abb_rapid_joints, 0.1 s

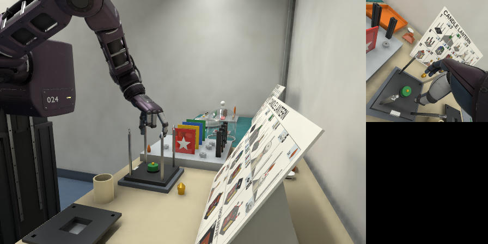R joints 121 2 -122 123 70 -73 134, 411 47 116, 1 -2 -100, 99 -16 1, 58, tips 13 4 105, 20 74 105, 5 75 106, -8 34 55, -18 33 49. Torso joints 630. Base. Camera 696 -569 287, -29 94 -20, 95 30 2
MoveAbsJ [120.9,1.8,-122.1,123.3,69.6,-72.7,133.7], vmax, fine, tool0;
g_MoveTo 58.1;
Set_thumb [13.1,4.1,104.5];
Set_index [19.7,74.5,105.2];
Set_middle [4.8,75.3,105.7];
Set_ring [-8.0,34.1,55.4];
Set_little [-18.2,33.0,49.1];
Set_torso [630.1];
Set_base [0.0,0.0,0.0];

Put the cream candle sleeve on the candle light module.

MoveAbsJ [127.9,9.1,-119.6,128.4,71.4,-68.2,123.0], vmax, fine, tool0;
g_MoveTo 58.3;
Set_thumb [13.2,4.2,104.5];
Set_index [20.5,75.1,105.4];
Set_middle [4.7,76.1,105.7];
Set_ring [-8.0,33.5,54.6];
Set_little [-17.3,33.0,50.4];
Set_base [0.2,0.0,0.0];
